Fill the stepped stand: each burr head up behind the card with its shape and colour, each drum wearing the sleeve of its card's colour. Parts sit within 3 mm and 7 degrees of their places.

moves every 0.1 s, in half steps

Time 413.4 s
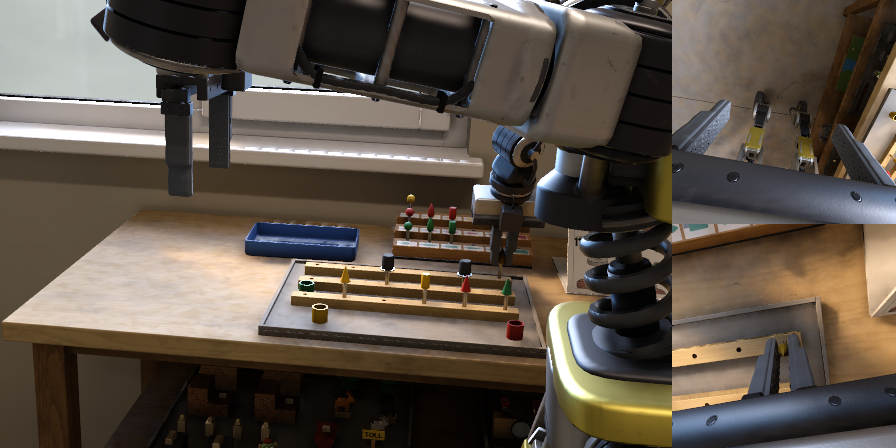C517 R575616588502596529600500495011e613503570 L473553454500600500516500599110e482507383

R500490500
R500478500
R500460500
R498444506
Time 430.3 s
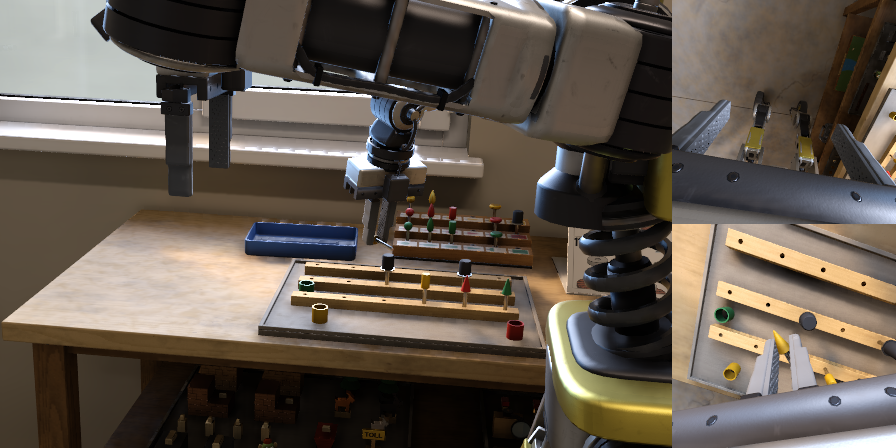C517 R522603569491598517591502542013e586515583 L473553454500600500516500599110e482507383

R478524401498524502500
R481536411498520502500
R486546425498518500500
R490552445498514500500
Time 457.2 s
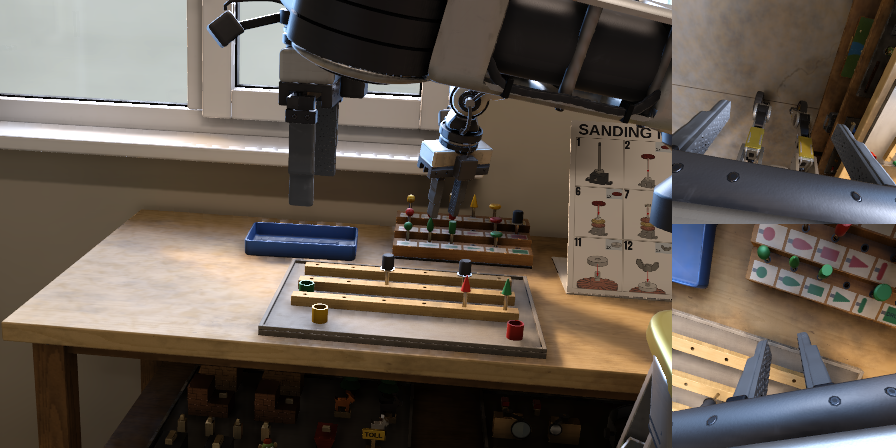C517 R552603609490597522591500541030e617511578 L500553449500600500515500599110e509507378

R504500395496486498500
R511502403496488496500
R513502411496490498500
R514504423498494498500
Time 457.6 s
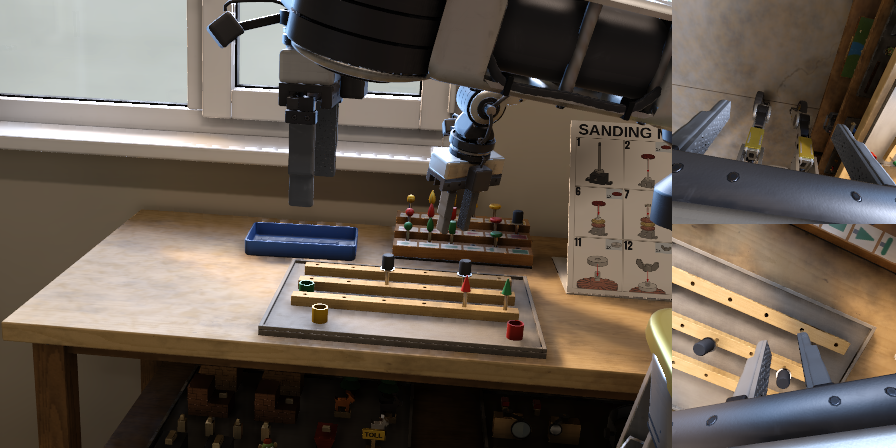C517 R554603585490598518587500550030e619508577 L500553449500600500515500599110e509507378

R515508435498496498500
R512514449
R509518463498498500500
R504518478
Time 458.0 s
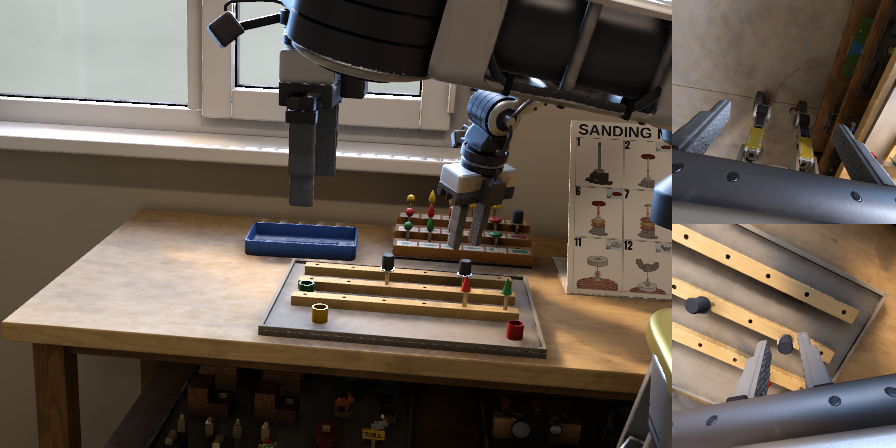C517 R557605573490598517586500552030e619508577 L500553449500600500515500599110e509507378

R503514492
R502508500
hold
hold
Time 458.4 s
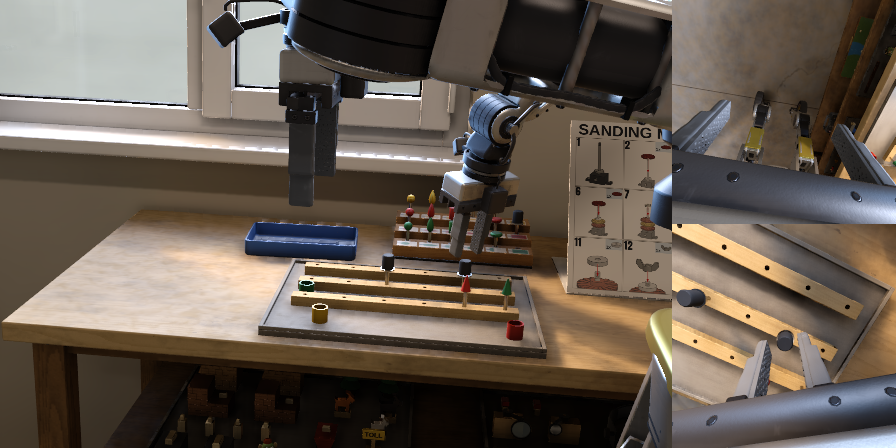C517 R557607572490598517586500552030e618509577 L500553449500600500515500599110e509507378

R498512500
R498524500
R500530500
R500528502
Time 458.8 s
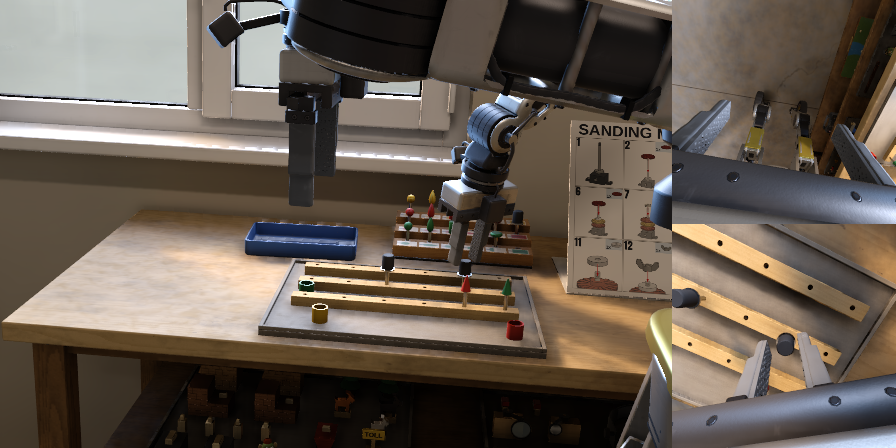C517 R557612572490598517586500552030e616511578 L500553449500600500515500599110e509507378

R500520500
R500512500
R500506500
hold
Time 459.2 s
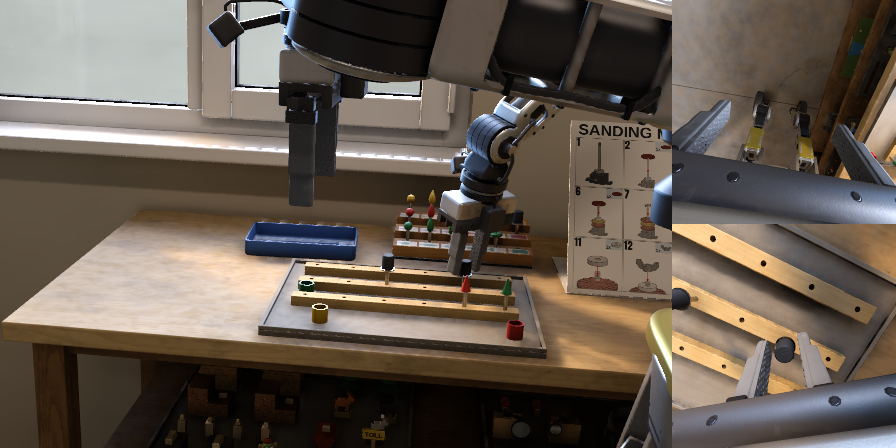C517 R557615573490598517586500552030e614513579 L500553449500600500515500599110e509507378

hold
R500500500500500500480
hold
hold
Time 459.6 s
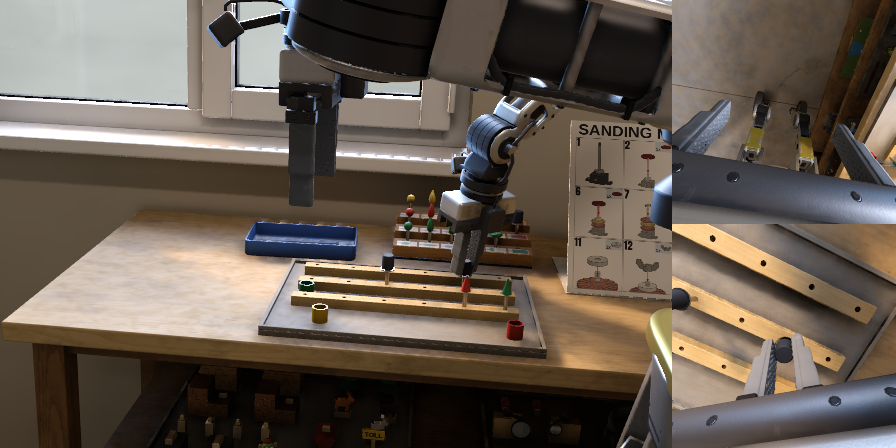C517 R557615573490598517586500552018e614513579 L500553449500600500515500599110e509507378

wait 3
R500492500
R500480500
R500462500
R500448504500502500500
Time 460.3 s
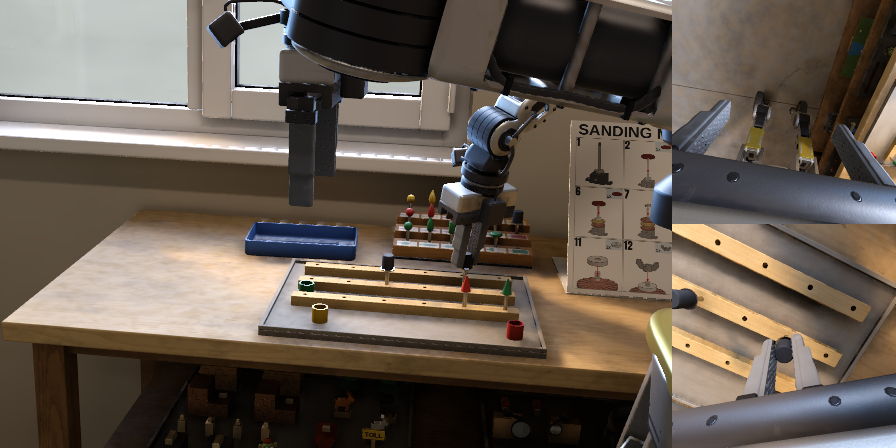C517 R557610573490598517586500552018e616510578 L500553449500600500515500599110e509507378

R504438520500506500500e537474485
R505436540500510500500e537474481
R509448565500514500500e529476484
R513464585500518500500
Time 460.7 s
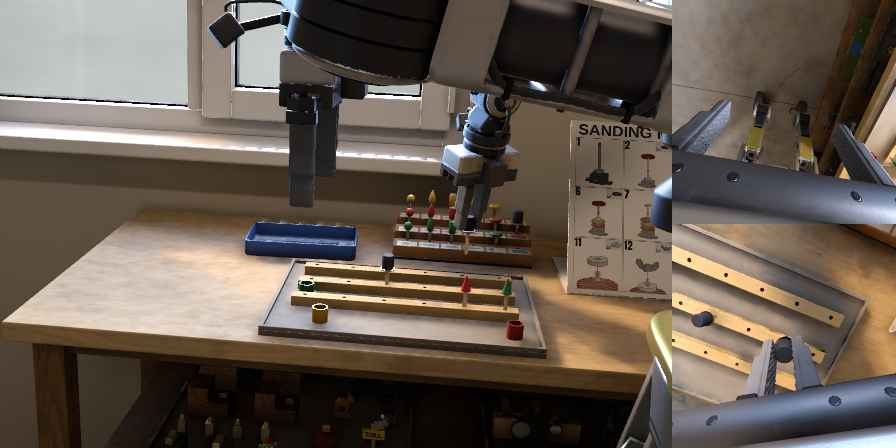C517 R558597581491598517589500546018e624505574 L500553449500600500515500599110e509507378

R518478597500520500500
R524488600500522500500
R528494600502524500500
R534500598502526500500
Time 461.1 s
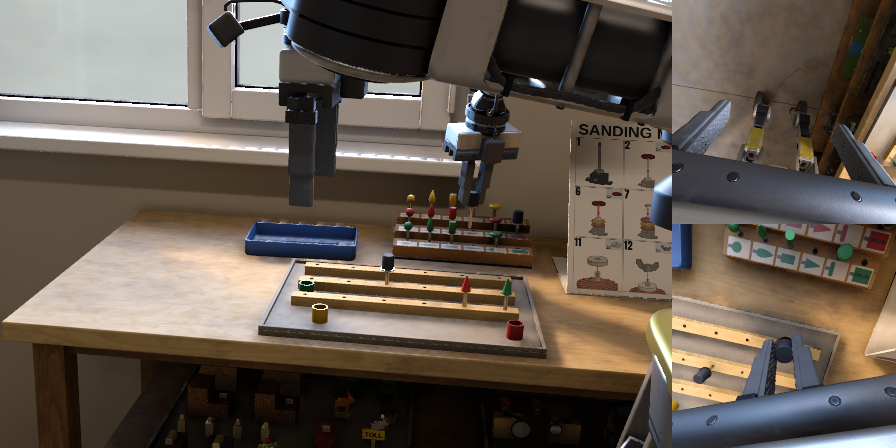C517 R563594603494598519595500530018e625503573 L500553449500600500515500599110e509507378

R538502595500526500500
R540500595500526500500e496514504
R545500593502524500500e494520506
R549500588502524500500
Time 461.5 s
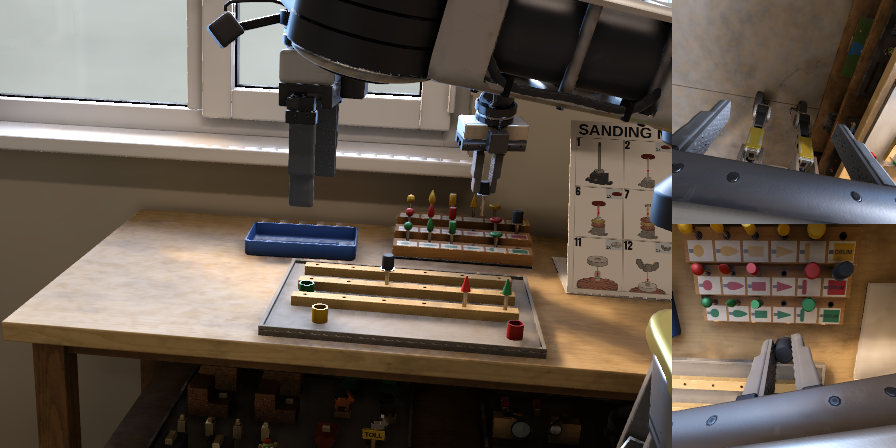C517 R572594623497598519599500511018e624506575 L500553449500600500515500599110e509507378

R553500586500524498500
R555500584500522498500
R554504576502518500500
R551508566502514500500
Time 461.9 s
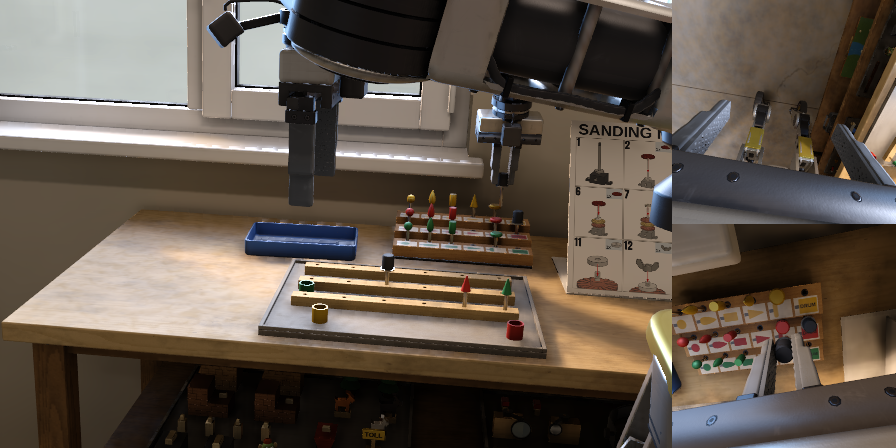C517 R584595641501598519600500495018e620510577 L500553449500600500515500599110e509507378

R544514555502510500500
R535520543502508500500
R524524530
R516526519
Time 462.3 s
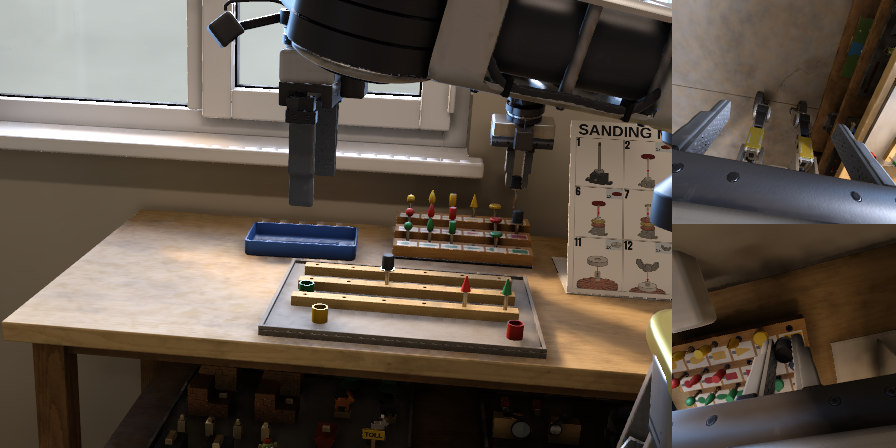C517 R592599651502598520599500489018e615516579 L500553449500600500515500599110e509507378

R509522507
R502514502
R500506500
R500502500
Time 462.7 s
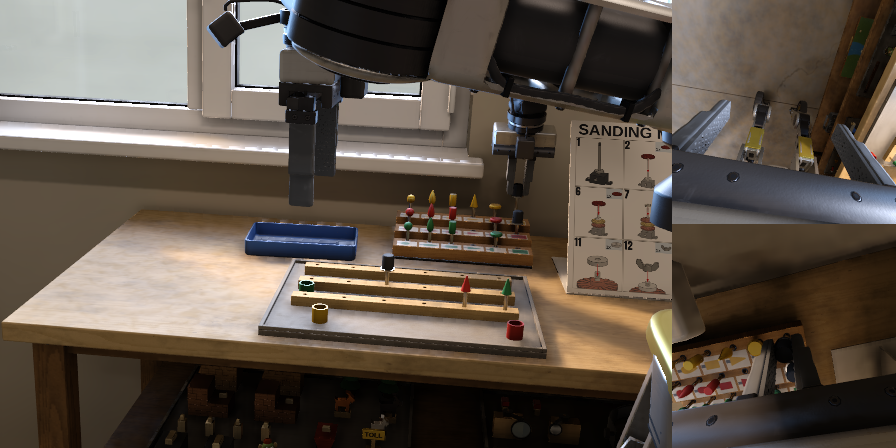C517 R593602652502598520599500489018e612518579 L500553449500600500515500599110e509507378

hold
hold
R500502500
R500504498
R500508498
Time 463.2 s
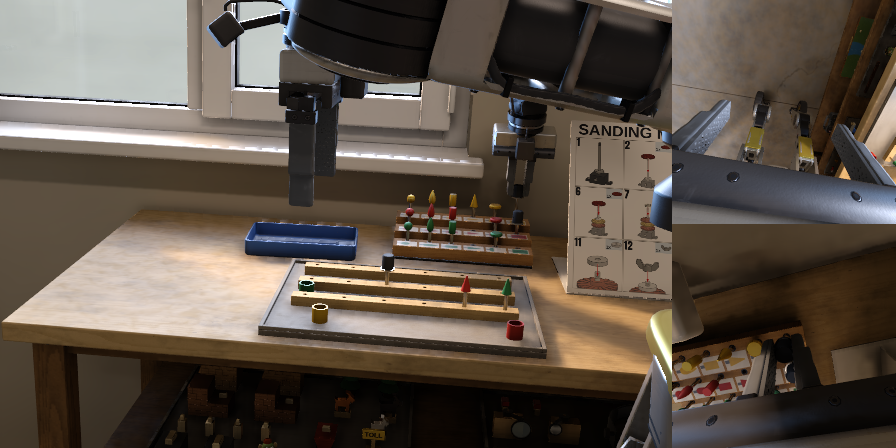C517 R593603652502598520599500489018e612518579 L500553449500600500515500599110e509507378

R500510500
R500510500
R500510500
R500510500
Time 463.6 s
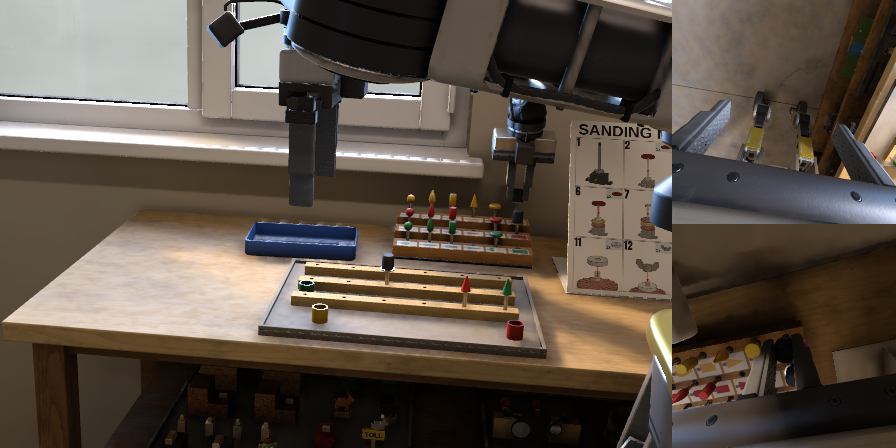C517 R593605652502598520599500489018e611519580 L500553449500600500515500599110e509507378

R500512500
R500512500
R500510500
R500510500
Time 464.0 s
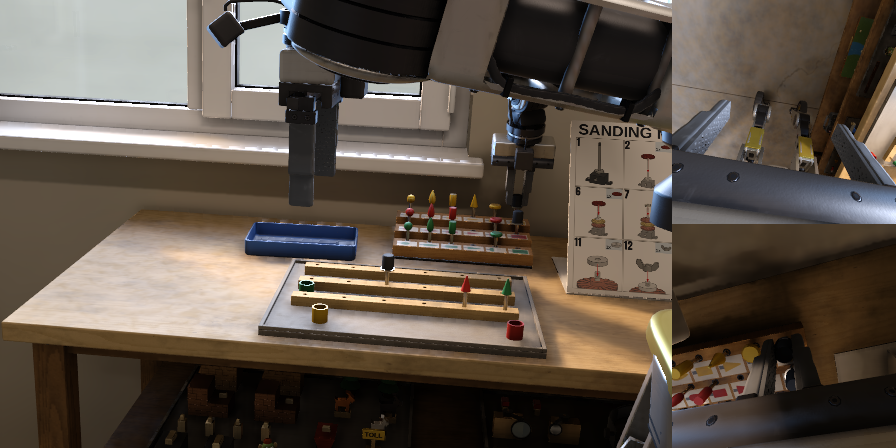C517 R593608652502598520599500489018e610520580 L500553449500600500515500599110e509507378

R500508500
hold
hold
R500500500500500500510
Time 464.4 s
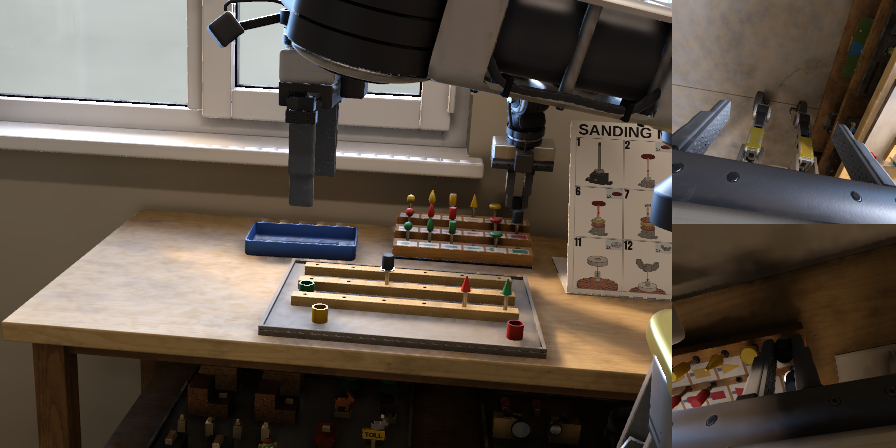C517 R593609652502598520599500489018e609521580 L500553449500600500515500599110e509507378

R500500500500500500507
hold
R500494500
R500486500
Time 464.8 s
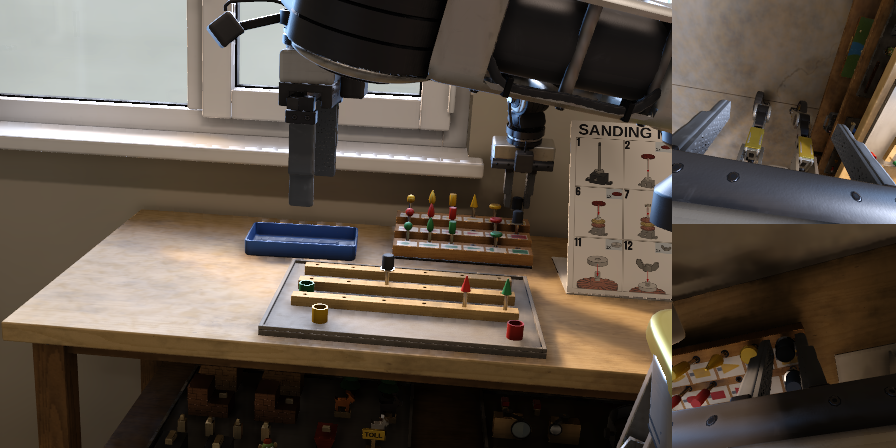C517 R593608652502598520599500489025e610521580 L500553449500600500515500599110e509507378

R498472496
R495458492
R484460479498496500500
R469474458498492500500
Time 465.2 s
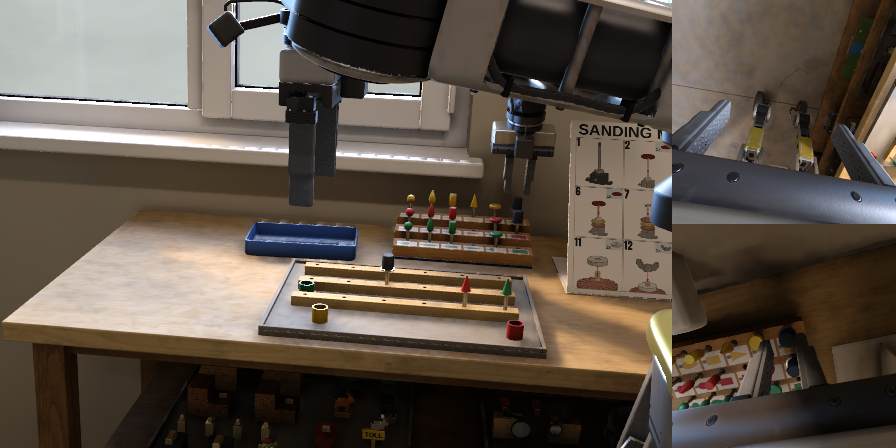C517 R591601650502598519599500490025e615516579 L500553449500600500515500599110e509507378

R457486439500486500500e539470487
R450492424500482500500
R445498414500480500500
R447500410500478500500
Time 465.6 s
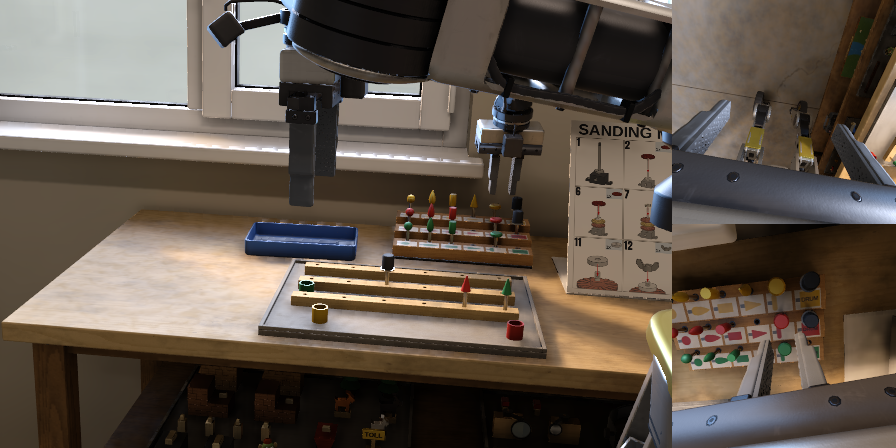C517 R581599634500598520600499502025e622509576 L500553449500600500515500599110e509507378

R449500408498474502500
R453502407498472500500
R455502405498472500500
R456500403498472500500e508492495
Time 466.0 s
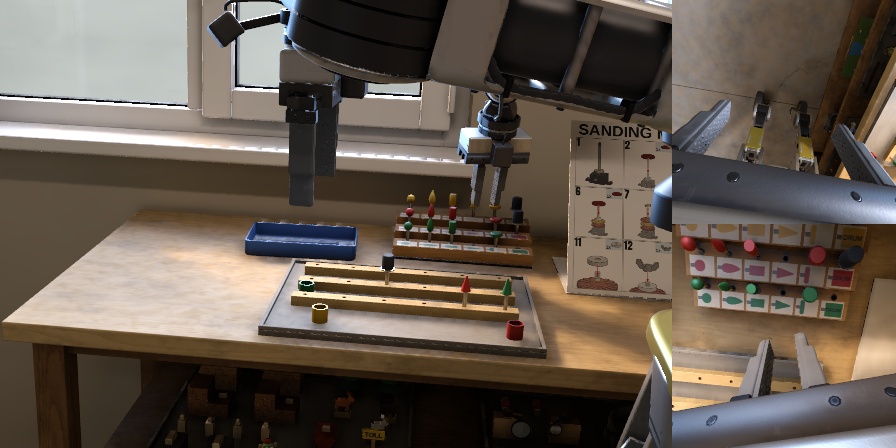C517 R570599614496598519597500523025e624504574 L500553449500600500515500599110e509507378

R460500403498470500500e510494495
R464500402500470500500e504498498
R468500400500472500500
R470500400498474500500
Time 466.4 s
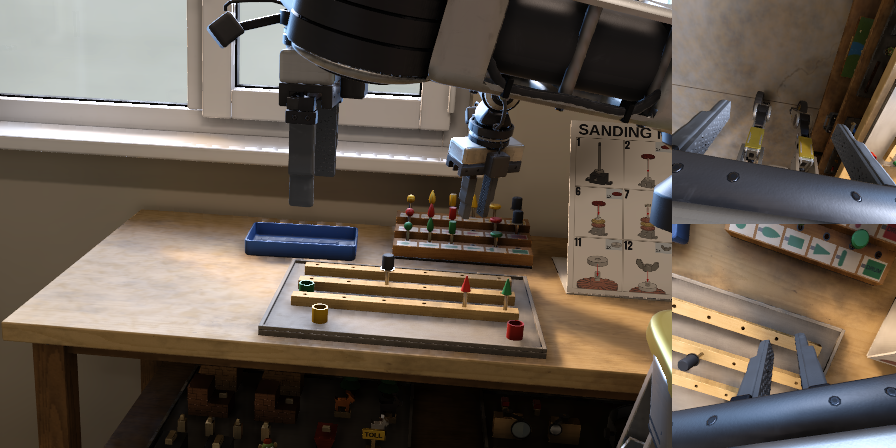C517 R563599595492598518591500541025e625503574 L500553449500600500515500599110e509507378

R476502400498474500500
R476502400500476500500
R481504405500480500500
R485508413498482500500
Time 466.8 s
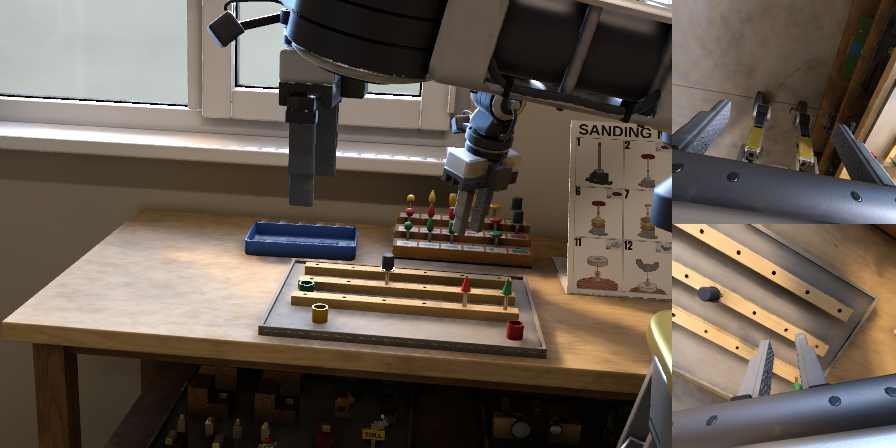C517 R557599571489598517581500559025e622505575 L500553449500600500515500599110e509507378

R490514425498486500500
R493520438500490500500
R495526456500494500500
R498528472
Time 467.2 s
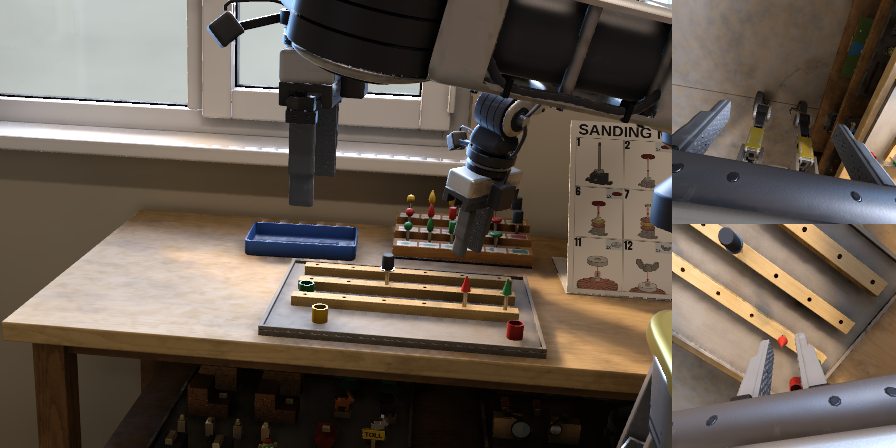C517 R555603557487598515576500565025e616511578 L500553449500600500515500599110e509507378

R499524486
R500518496
R500510500
hold
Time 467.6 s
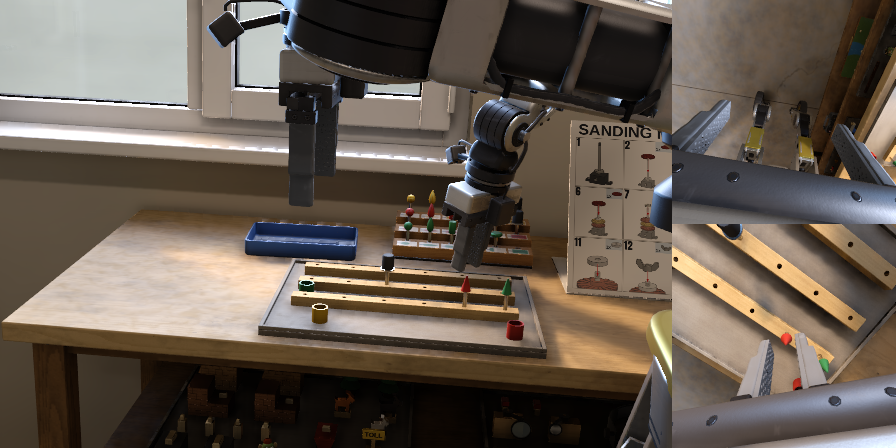C517 R555607555487598515576500565025e613514579 L500553449500600500515500599110e509507378

hold
R502516500
R502532500
R500538500
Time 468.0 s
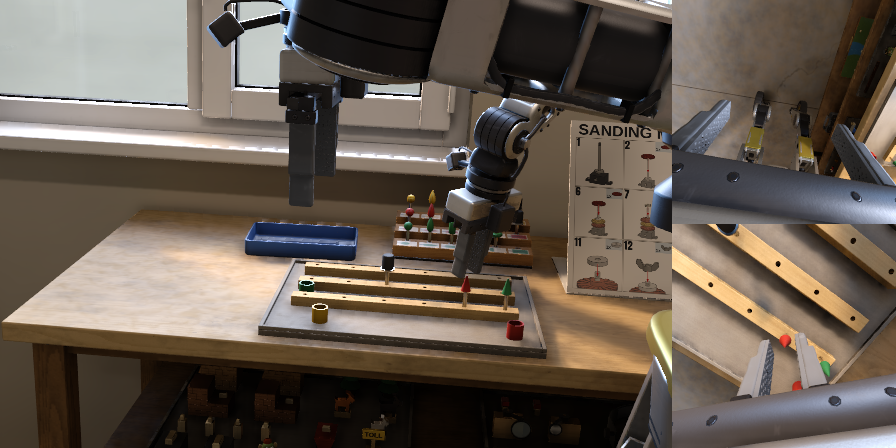C517 R555610555487598515576500565025e612516579 L500553449500600500515500599110e509507378

R500538500
R500530500
R502518500
hold
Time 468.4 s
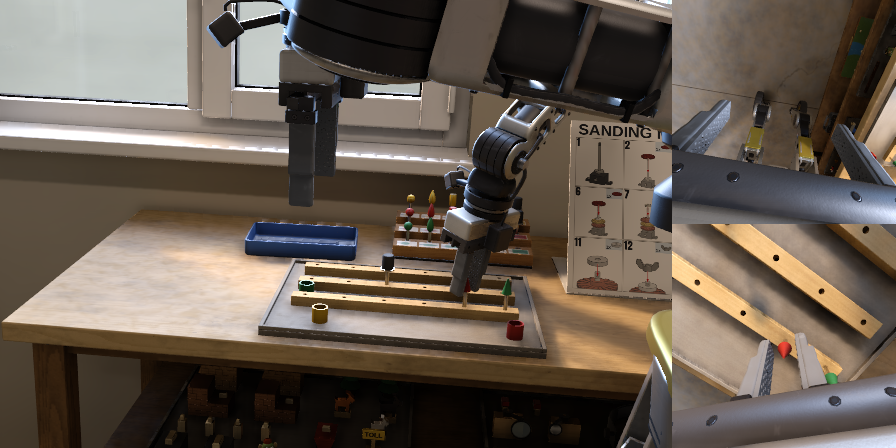C517 R555617555487598515576500565025e609519580 L500553449500600500515500599110e509507378

R500502500
hold
R500500500500500500483
hold
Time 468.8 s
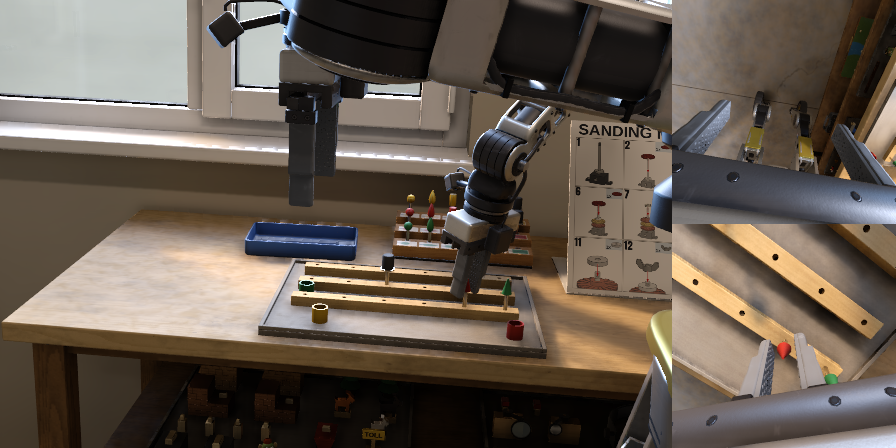C517 R555617555487598515576500565014e609519580 L500553449500600500515500599110e509507378

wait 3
R500500500500500500494
hold
hold
R500490500
R500478500
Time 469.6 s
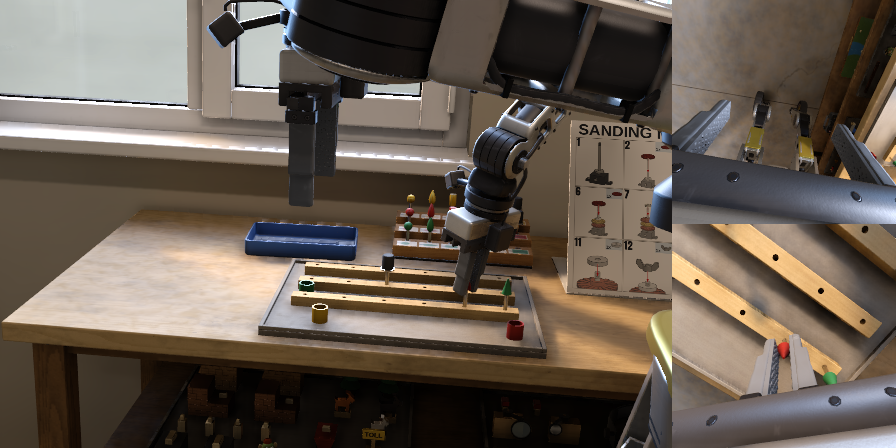C517 R555616555487598515576500565013e609519580 L500553449500600500515500599110e509507378

R500460504
R501448510500502500500
R504452532500508500500
R510464557500514500500e539466485
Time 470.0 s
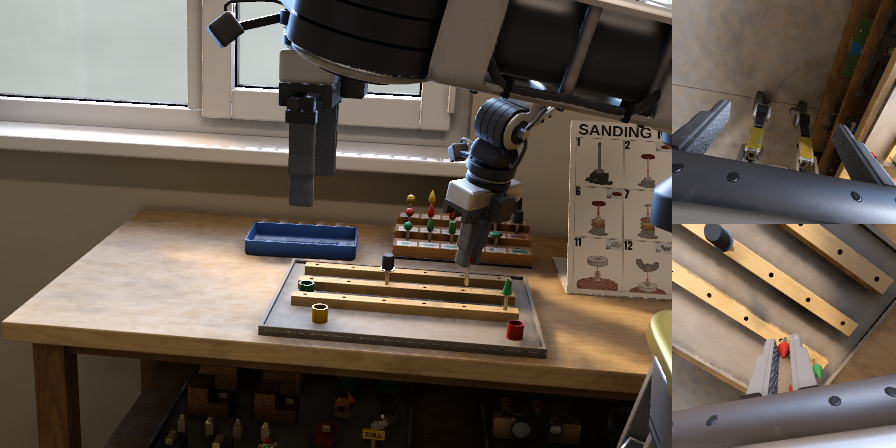C517 R556606560488598516578500562013e615512578 L500553449500600500515500599110e509507378

R514478583500520500500
R518490601500526500500
R520496607500530500500
R520500609500532500500
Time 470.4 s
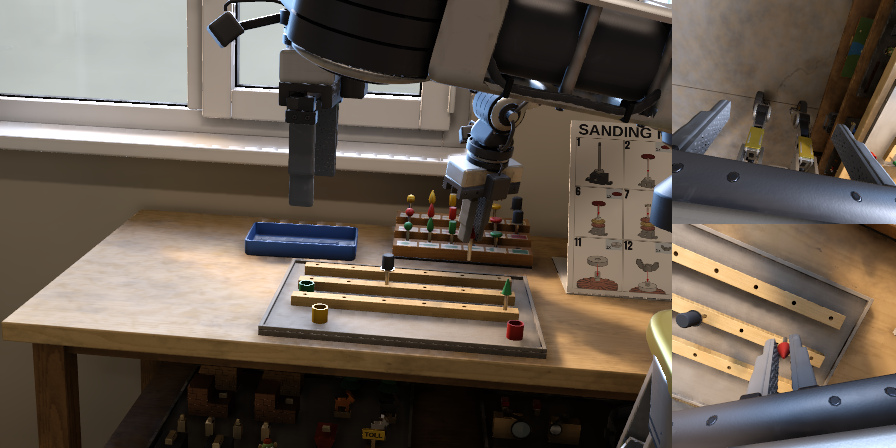C517 R560604582491598517589500545013e622506575 L500553449500600500515500599110e509507378

R520500609500534500500
R520500607500536500500
R520500607502536500500e496514504
R520502607502534500500e494522506
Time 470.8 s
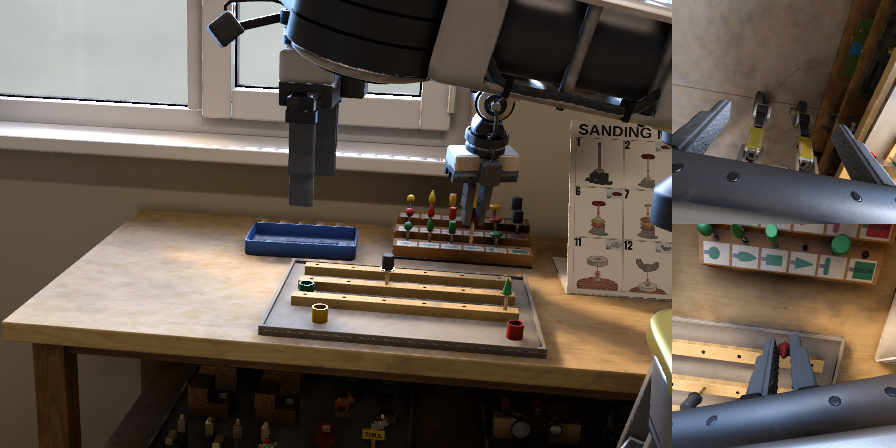C517 R565604605496598519598500520013e622506576 L500553449500600500515500599110e509507378

R520500607502532500500
R520500605500532500500
R518500599500528500500
R517502593502522500500
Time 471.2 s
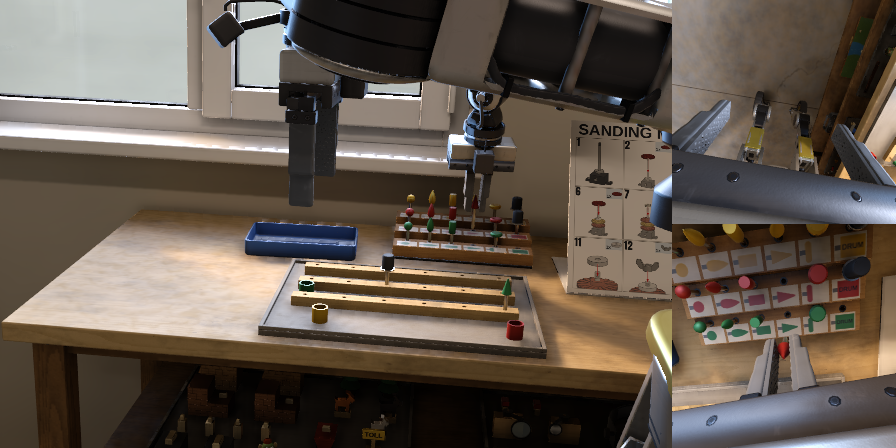C517 R568604625500598519600500499013e617512578 L500553449500600500515500599110e509507378

R514504581502518500500
R513506567502514498500
R510510551
R507516538502502500500
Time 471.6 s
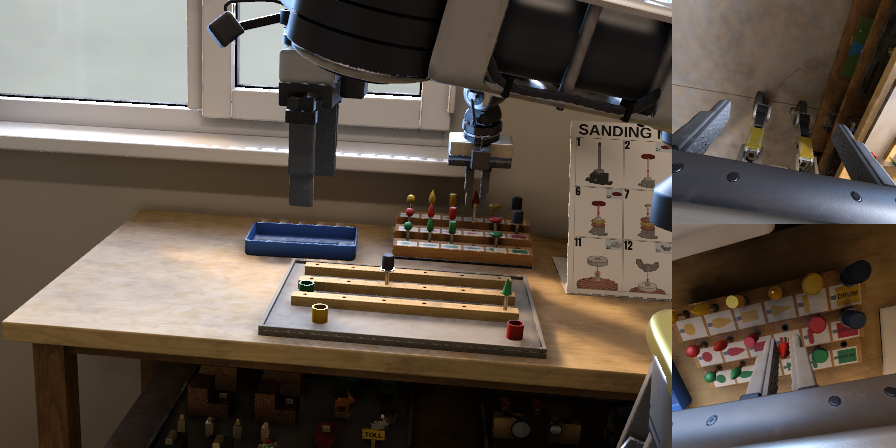C517 R571606641502598519599500489013e610518580 L500553449500600500515500599110e509507378

R504516520
R503514508
hold
R500502500
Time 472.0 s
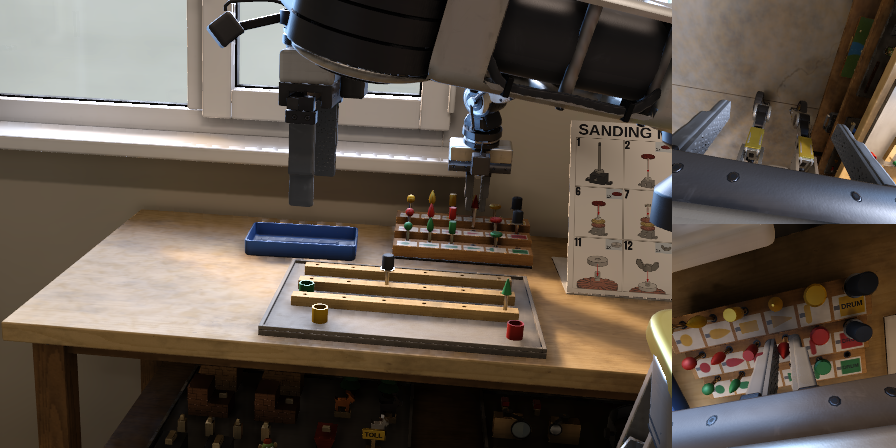C517 R572609643502598520599500489013e608521580 L500553449500600500515500599110e509507378

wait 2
R500500500
R500502498
R500506498
R500510500
R500512500
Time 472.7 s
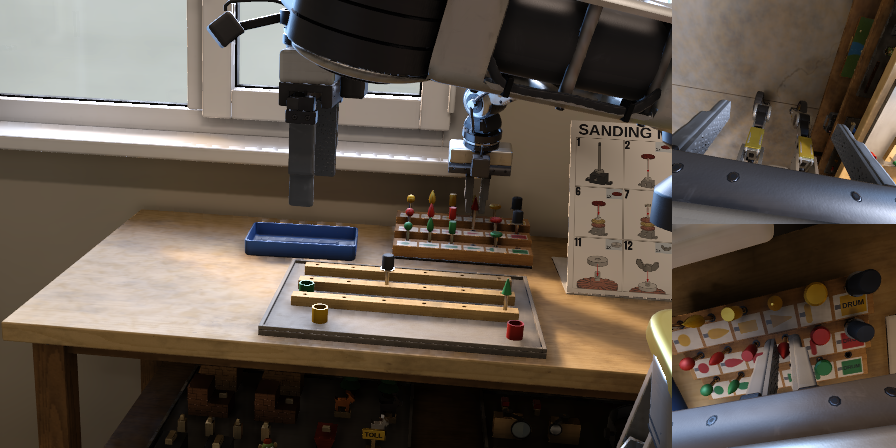C517 R572610643502598520599500489013e607521580 L500553449500600500515500599110e509507378

R500510500
R500510500
R500512500
R500512500
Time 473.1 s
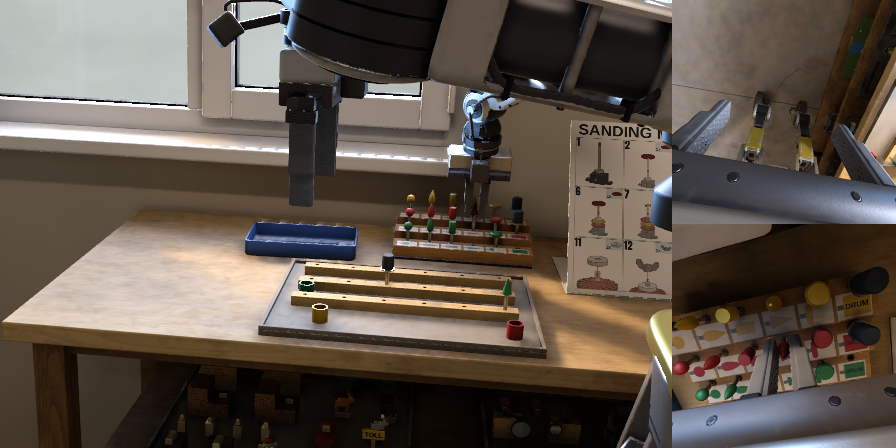C517 R572612643502598520599500489013e606522580 L500553449500600500515500599110e509507378

R500510500
R500510500
R500508500
hold
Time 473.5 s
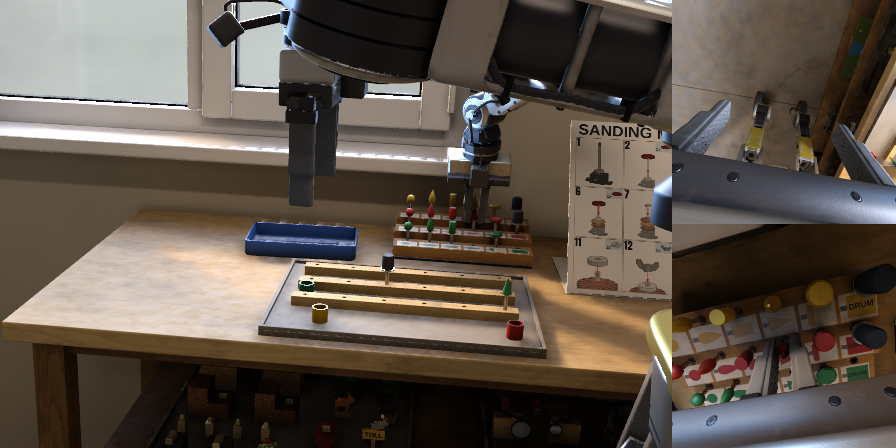C517 R572614643502598520599500489013e605524580 L500553449500600500515500599110e509507378

hold
R500500500500500500510
R500500500498500500508
hold
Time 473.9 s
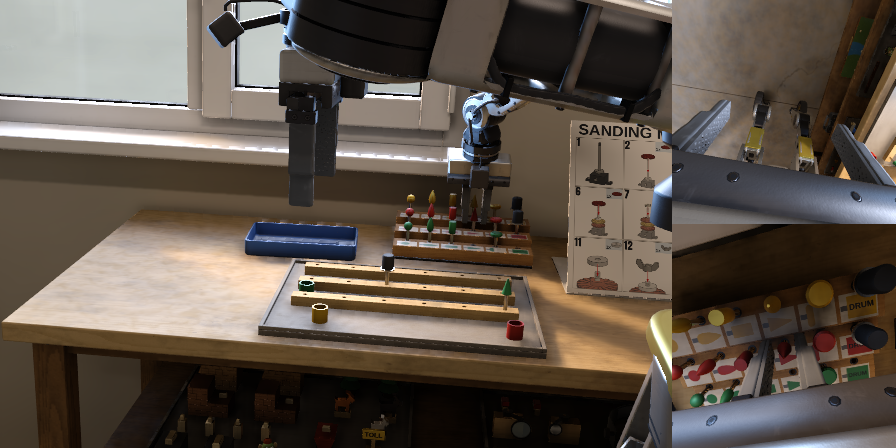C517 R572614643502598519599500489022e605524580 L500553449500600500515500599110e509507378

hold
hold
R500494500
R500486500
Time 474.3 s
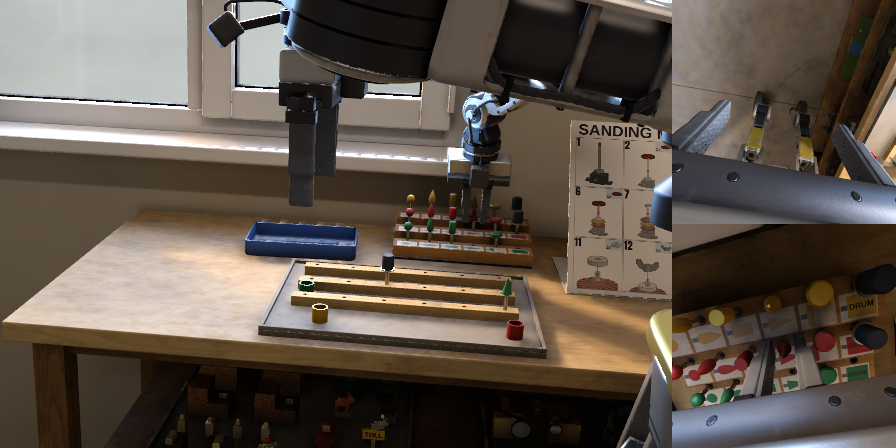C517 R572614643502598519599500489021e605524580 L500553449500600500515500599110e509507378

R500470500
R500456500
R493462487502498500500
R477482466504494500509
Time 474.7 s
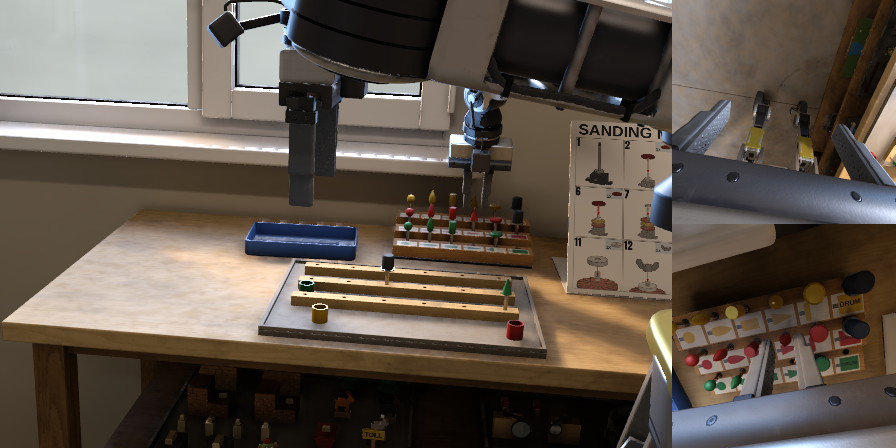C517 R571607641502598520599500490021e609519580 L500553449500600500515500599110e509507378

R464494445506486500500
R455500431508480499500
R448500424510476501500
R445500418510470501500
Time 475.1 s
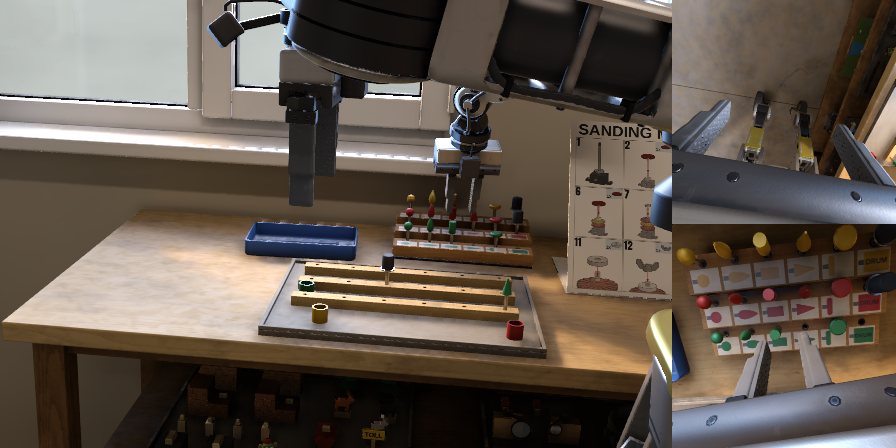C517 R561606627499597526600500504030e613515579 L500553449500600500515500599110e509507378

R445498418510468501500
R446498420512468503500
R446500424512468503500
R446500424512466503500
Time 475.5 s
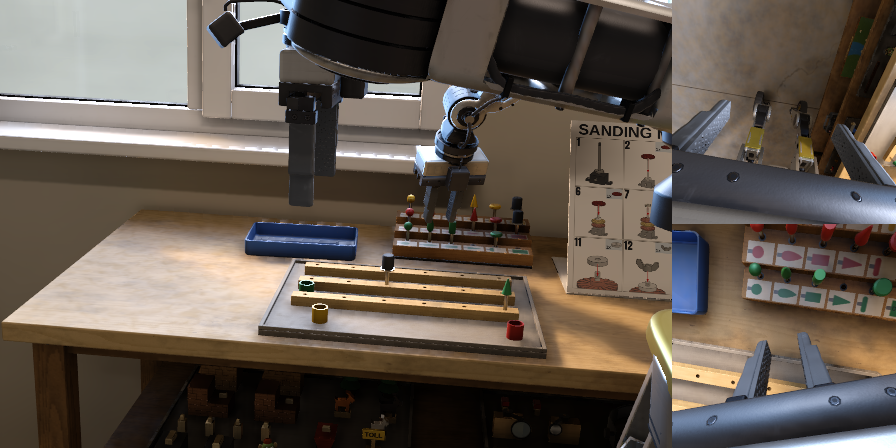C517 R550605610490594534596500528030e613514579 L500553449500600500515500599110e509507378

R444498420510466505500
R443498418510468505500
R446500420510472505500
R448500426508476505500
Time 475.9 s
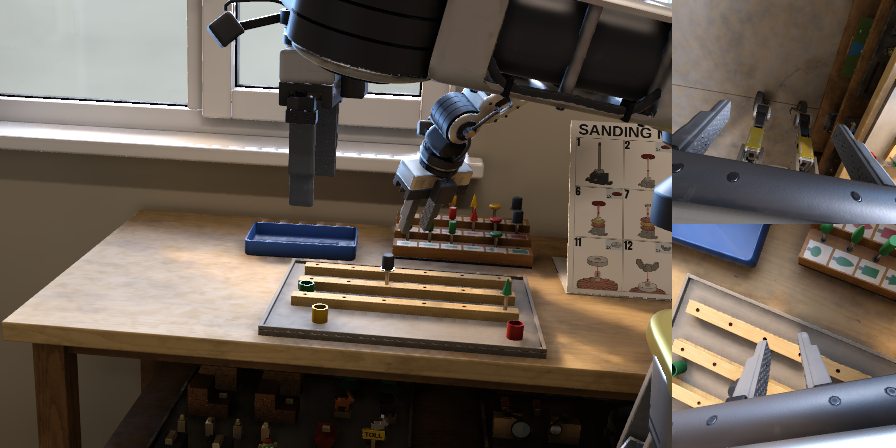C517 R537605592478590538587500550030e610517580 L500553449500600500515500599110e509507378

R457500435506482504500
R463500443504486504500
R470500454
R477502466500496502500
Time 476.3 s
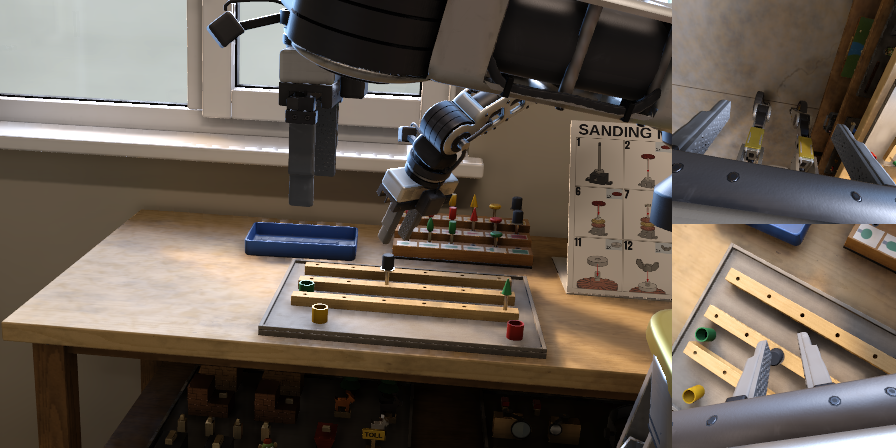C517 R529605580472588538581500559030e605523581 L500553449500600500515500599110e509507378

R484506477
R493508489
R498506496
hold
